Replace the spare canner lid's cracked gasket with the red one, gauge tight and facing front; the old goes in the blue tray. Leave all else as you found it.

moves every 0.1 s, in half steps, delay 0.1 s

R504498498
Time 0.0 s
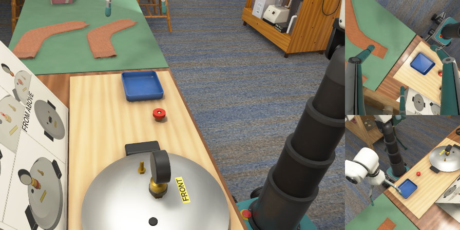C538 R475579477500600500535500406175t500404700i583548700m417548700e541504536

R505496488t500506500i495497500m505497500
R508496473t500512500i490494500m510494500
R512496448t500512500i490494500m510494500
R518498421t500511500i491495500m509495500
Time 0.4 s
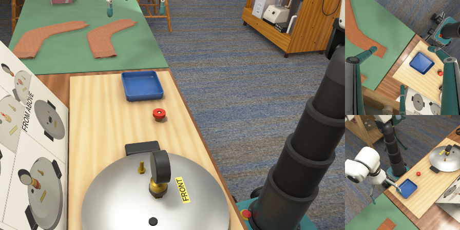C538 R476579474500600500535500406156t500416700i573542700m427542700e540505535

R523498396t500511500i490495500m510495500
R525498379t500511500i491495500m509495500
R527498371t500511500i491495500m509495500
R529498367t500511500i491494500m509494500
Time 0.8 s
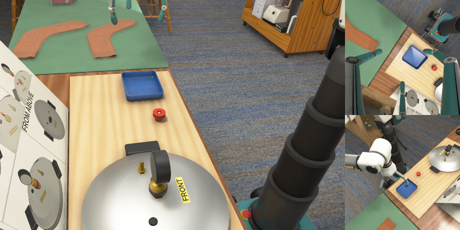C538 R479579455500600500535500406128t500430700i561536700m439536700e530507527

R529498367t500511500i491494500m509494500e432510430
R528498365t500511500i490494500m510494500
R528496365t500511500i490495500m510495500
R528496365t500511500i490495500m510495500
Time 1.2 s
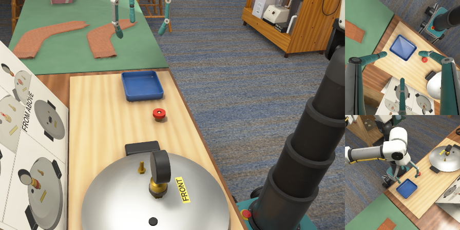C538 R484579432500600500535500406098t500446700i549528700m451528700e517509513

R529498367t500500499i497499500m503499500
R529498367500498500500t500512498i485491498m515491498
R528498365t500503500i498498500m502498500
R528498365t500504501i496498500m504498500
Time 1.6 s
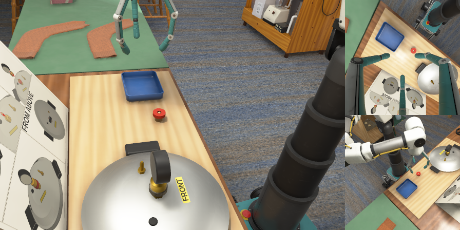C538 R488579409500600501536500407073t500457699i537521699m463521699e506512494

R528498365t500498501i503502501m497502501
R529498367e467502386
R529498367
R529500367
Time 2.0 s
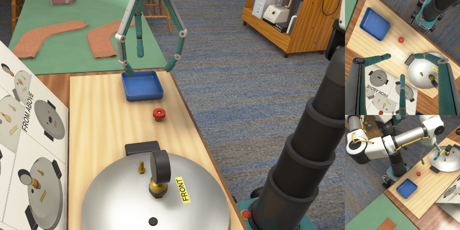C538 R493579385501600501536501407078t500455700i539523700m461523700e500513473

R529504367
R528506368
R528508368
R529510367
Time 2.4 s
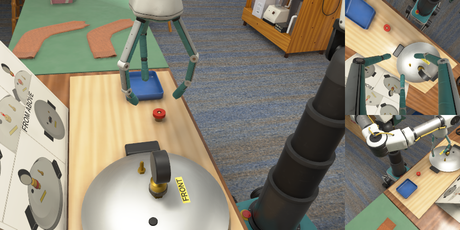C538 R497581363501600501536501407078t500455700i539523700m461523700e498514450

R529510374
R526510385
R519508407
R515506432
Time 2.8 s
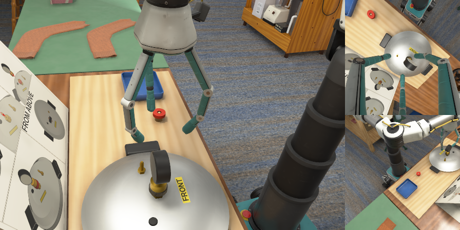C538 R501583342501600501536501407078t500455700i539523700m461523700e502514430

R511502457
hold
hold
hold
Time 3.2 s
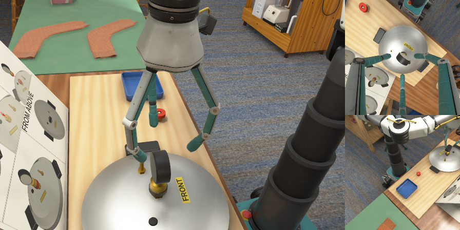C538 R502583337500600501536500407078t500455700i539523700m461523700e503514426

hold
hold
R504498498
R505498497
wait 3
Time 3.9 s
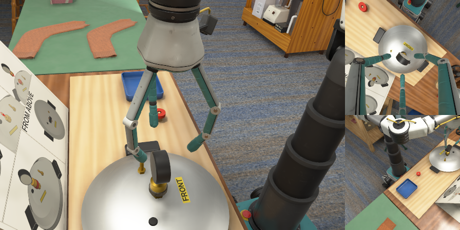C538 R503583337500600500536500407078t500455700i539523700m461523700e503514426

R503508494
R501524490499498503500
R501546490
R502564495t500503500i498498500m503498500
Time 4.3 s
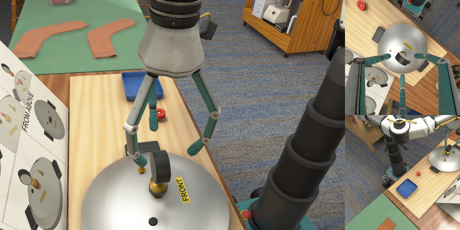C538 R502587336499600500536500407078t500455700i539523700m461523700e504516425

R501576497t500508500i493496500m507496500
R500578500t500512500i489494500m510494500
R502570499t500512500i489494500m511494500
R504556500t500512500i489494500m511494500
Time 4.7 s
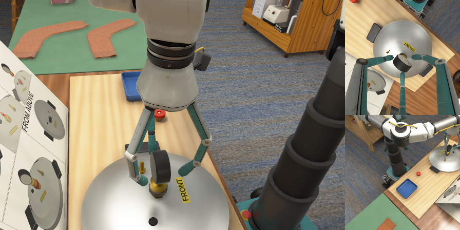C538 R502600335499600500537500407054t500467700i529517700m471517700e505522424

R504540498t500502499i498499499m502499499
R502528499t500507498i491495497m509495497
R502516499t500503500i497498500m503498500
Ri497498501
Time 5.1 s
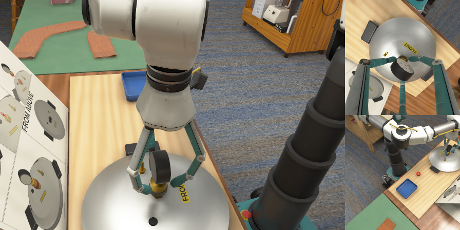C538 R502606335499600500537500407034t500476698i520512698m480512698e506526424

Rt500499501i501500501m499500501
Rt500507498i490494497m510494497
Rt500502500i498499500m502499500
Rt500503501i497499501m503499501
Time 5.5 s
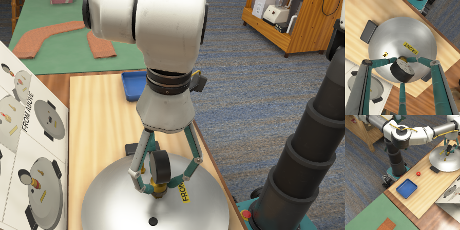C538 R502607335499600500537500407029t500479699i518510699m482510699e506526424

Rt500501500i496498499m503498499
Rt500510497i486492495m514492495
Rt500511496i485491494m515491494
Rt500512496i483490494m516490494
Rt500512496
Ri482489493m516490494
Rt500513496m517490493
Ri481488493
Rm518490493
Rt500514496i480487492m518489493
Rm519489493
Rm519489492
Rt500515495i479487491m520489492
Ri478486491m520488492
Rt500516495m521488492
Rm521488491
Ri477485490m522487491
Rt500517495
R503496501500488500500t500517494i476485489m523487490
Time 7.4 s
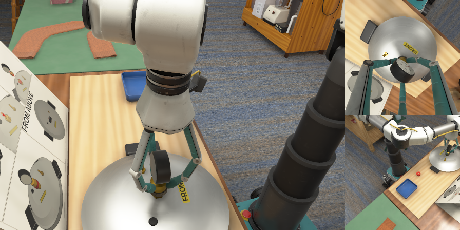C538 R502607335499600500537500407023t500481698i516510699m486509698e506526424

R503496501500466500500
R503496501500436500500
R504496500501404502500i477483490
R504496500501384502500
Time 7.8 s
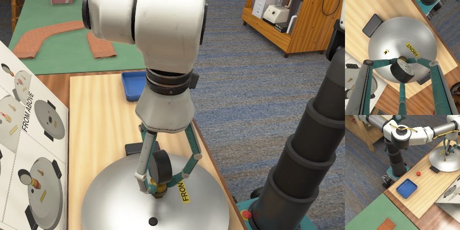C538 R502607335500600500564500423023t500482698i515510698m485508698e506525425

R504496500503374501500
R503496501503370501500
R503494501503370501500
R503494501500370500500t500517495i478483490m525489490
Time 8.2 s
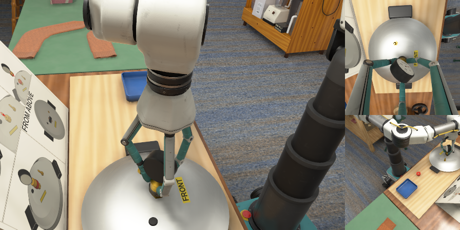C538 R502607336499600500599501489023t500481698i515510698m485508698e505523424

R503496501500370500500
R503496501500368500500
R502496499501368502500
R502496499501370502500
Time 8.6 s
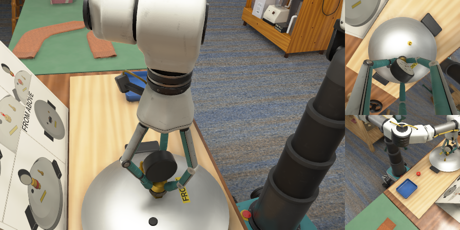C538 R503607336500600500578500562023t500481698i515510698m485508698e505521424

R500496500501370502500
R500496500500370500500
R500496500502370499500
R502496499500370500500
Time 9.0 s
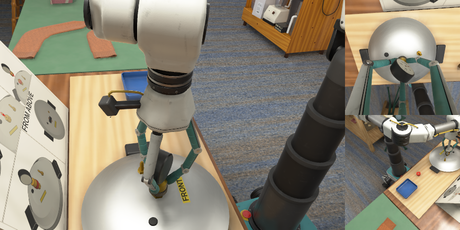C538 R502607336500600500512500599023t500481698i515510698m485508698e505520424

R502496499501370502500
R502496499500368500500i478482490
R502496499500368500500
R502496499500370500500
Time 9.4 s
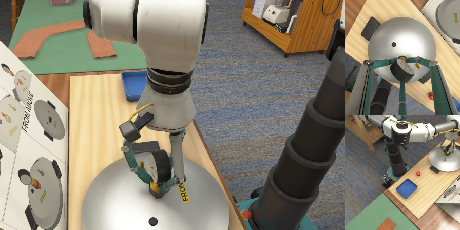C538 R502607336500600500438500579023t500481698i516509699m486508698e504518424

R502496499500370500500
R502496499501370502500
R503496496501370502500
R503496496501370502500
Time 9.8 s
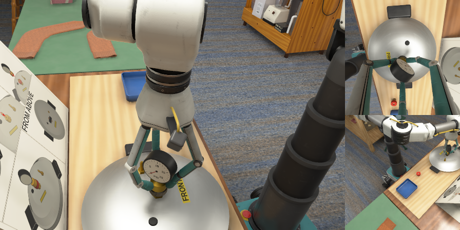C538 R502606336499600500401499513023t500481698i516509699m486508698e504517424

R504496498502370499500
R504496498502368499500
R504496498502368499500
R504496498500382500500t500509498i488491496m512494496
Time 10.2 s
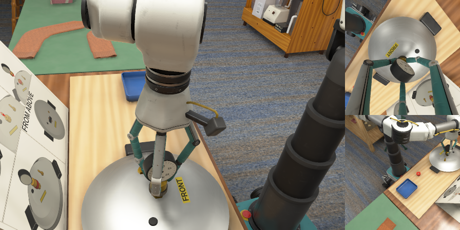C538 R502606336500600500421500439023t500481698i516509699m486509698e504516423

R504496498500408500500t500499500i499500500m500499500
R504496500501442502500i501500500m499500500
R504496500501476502500t500499500i502500500m499501500
R504498500500520500500t500498500i502500500
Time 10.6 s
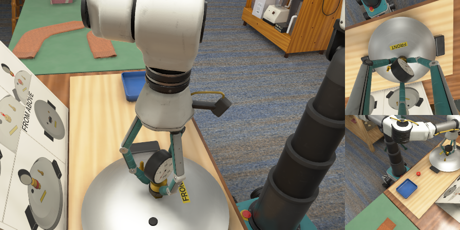C538 R502606336499600500452499412028t500479699i518511699m483509699e504516423

R502498499500572500500i502500500m499502500
R502498499500610500500m500501499
R502498499500632500500t500501499
R504498498500636500500t500499500i501501500m497502500
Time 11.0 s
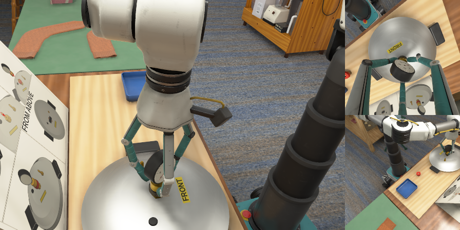C538 R502606336499600500414499449030t500478698i520511699m483510698e504516423

R504498498498638501500i501501500
R504498498498638501500t500498501i501501500m497501501
R502498499498640501500i501501500
R503498501500640500500t500499501
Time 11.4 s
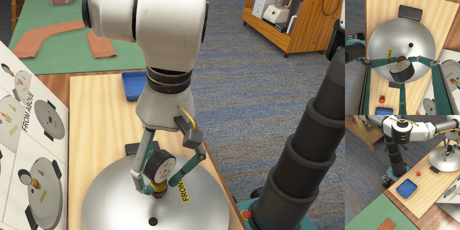C538 R502606335499600500404499528035t500476699i521512699m479512699e504517423

R503498501500638500500m499500500
R503498501500638500500
R504498498498638501500
R504498498498638501500
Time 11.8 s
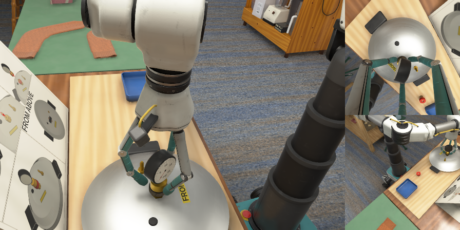C538 R502606336500600500456500590037t500475700i521512699m478512699e504518423

R504498498498638501500
R502498499500638500500
R502498499500640500500
R502498499500640500500
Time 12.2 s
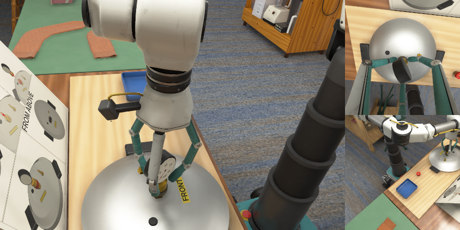C538 R502606336500600500537500593037t500475700i521512699m478512699e505520424

R504498498500638500500
R504498500500638500500
R503500501500638500500
R502498499498638501500
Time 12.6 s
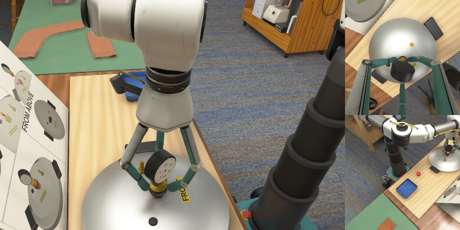C538 R502606336500600500593500536037t500475700i521512699m478512699e505521424

R502498499498638501500
R504498498500638500500
R504498498500640500500
R504498498500640500500
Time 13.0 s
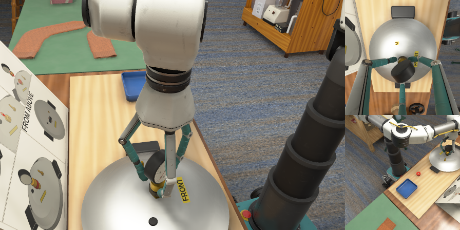C538 R502606336500600500589500455037t500475700i521512699m478512699e505523424

R502498499500638500500
R503498501500622500500t500506500i496497500m504498500
R502498499500596500500
R504498498500562500500t500506500i496498500m504498500
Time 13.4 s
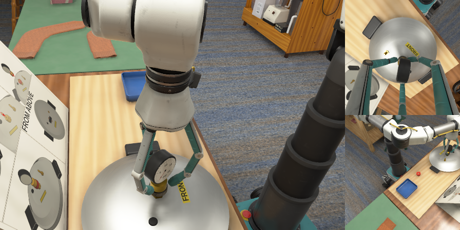C538 R502606336499600500536500407029t500480700i519510700m481510699e506525424

R504498498500532500500t500501500i499500500m504498500
hold
Rm500501500
Rt500510497i489494497m508495497
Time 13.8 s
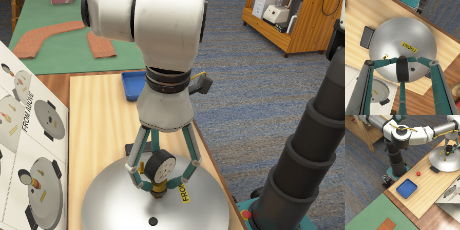C538 R502606336500600500522500402026t500481700i518510700m484509699e506525424

Rt500518494i480489493m518489493
Rt500523492i473485489m525485489
Rm525486489
R504498498
Ri474485489
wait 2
R503498496500476500500
R503498496500450500500
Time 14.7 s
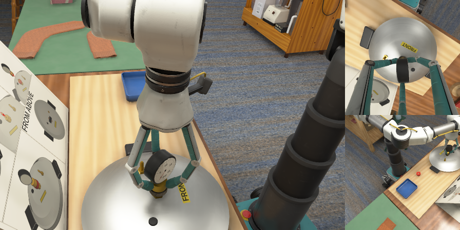C538 R502606336500600500523500403023t500483699i517509699m485508699e506525424

R503498496501414502500
R503498496501390502500
R503498496501372502500
R503498496500368500500
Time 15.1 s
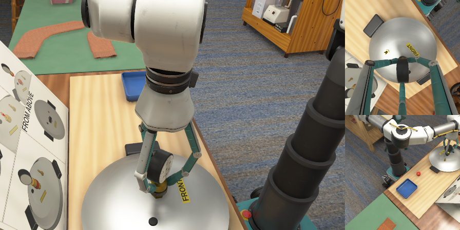C538 R502606336499600500568501426023t500483699i516509699m484508699e506524424

R503498496500366500500
R503498496500366500500
R504498498501366502500
R505498497501366502500
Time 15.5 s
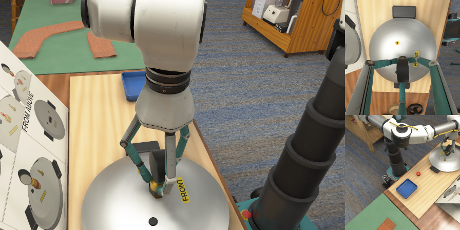C538 R502606335500600500600500497023t500483699i517510699m485508699e505522424

R505498497501366502500t500520493i475484488m526487489
R504498498502366499500
R504498498502364499500
R504498498500364500500
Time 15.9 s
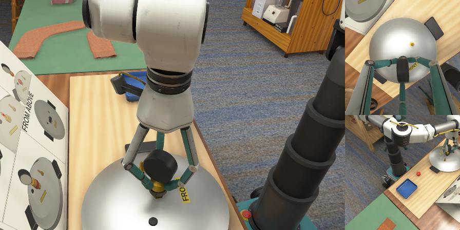C538 R502606335500600500572500570023t500483699i517509699m485509699e505520423

R504498498500366500500
R504498500500366500500
R502498499501366502500
R502498499501366502500
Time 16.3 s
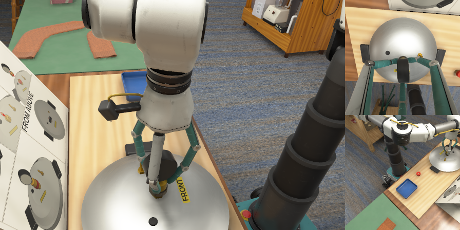C538 R503606335500600500499500600023t500484699i517510699m485509699e505519423

R502496499500366500500
R502496499500366500500
R502498499500366500500t500519493i475483488m526488489
R502498499500366500500
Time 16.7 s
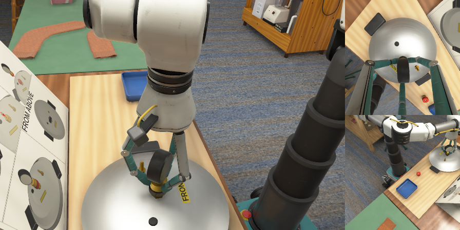C538 R503606335500600500428500569023t500484699i516510699m484509699e504518423

R502498499500366500500
R502496499500366500500
R501496497501366502500
R501496497501364502500
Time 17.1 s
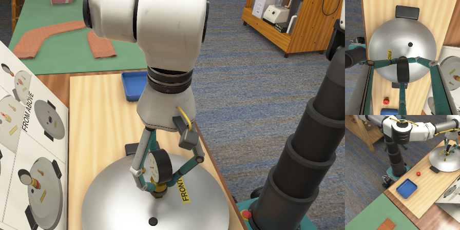C538 R503606336500600500400500496023t500484699i516510699m484509699e504517423

R501496497500364500500i476483489m528489489
R501496497500370500500t500515495i482487492m521491492
R501498497500394500500t500505499i494496498m507497498
R503498496500422500500t500499500i500501500m499500500
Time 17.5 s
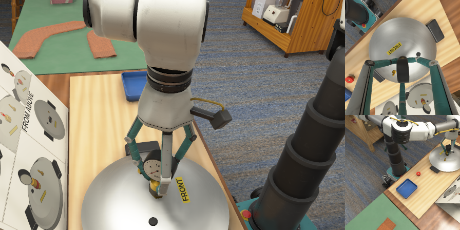C538 R502606336499600500432499426023t500483699i517509699m484509699e504516423

Ri501501500m499501500
R504498498500494500500t500499500i502501500m499502500
R502498499500546500500t500499500i502501500m499502500
R502498499500592500500t500497500i503502500m498502500
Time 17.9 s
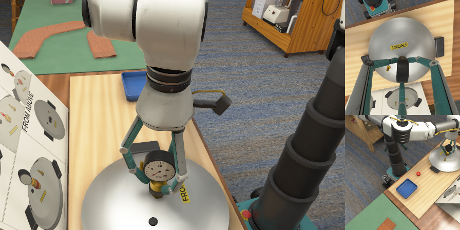C538 R502606335500600500450499413029t500480699i518511699m481510699e504516423

R502498499500624500500t500497499i502501500
R504498498500636500500
R504498498500638500500t500498500i501500500m499501500
R504498498500638500500
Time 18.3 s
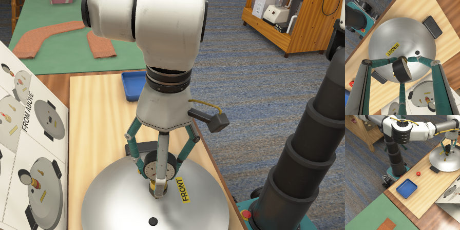C538 R502606335500600500406500467034t500477698i520512699m479511699e504517423

R502498499500638500500t500499501
R503498501498638501500
R503498501498638501500
R503498501500640500500
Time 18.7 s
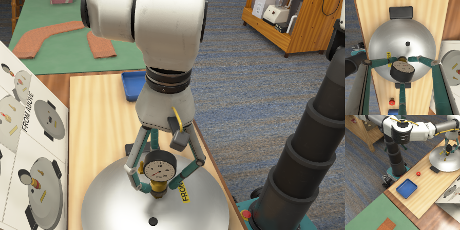C538 R502606335500600500412500547036t500475700i521512699m479512699e504518423

R504498498500640500500
R504498498500638500500
R504498498500638500500
R502498499500638500500
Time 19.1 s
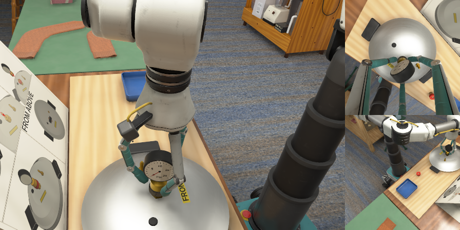C538 R502606335500600500475500597036t500475700i521512699m479512699e505519423

R502498499500638500500
R502498499499638503500
R504498500499638503500
R504498500500640500500
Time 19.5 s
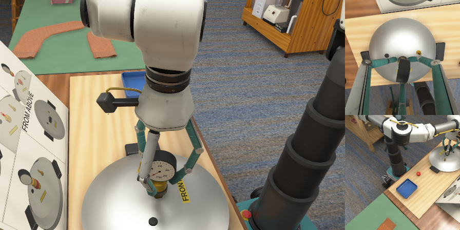C538 R502606335499600500555500584036t500475700i521512699m479512699e505520424

R504498500500640500500
R502500499500640500500
R502498499500638500500
R502498499498638501500
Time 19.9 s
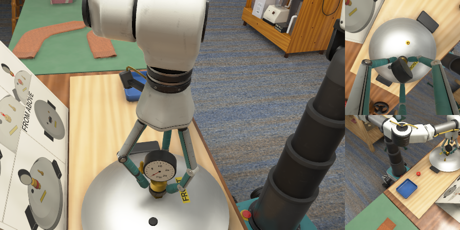C538 R502606336499600500599501515036t500475700i521512699m479512699e505522424

R502498499498638501500
R504498498500638500500
R504498498500638500500
R504498498500634500500t500503500i498499500m502499500
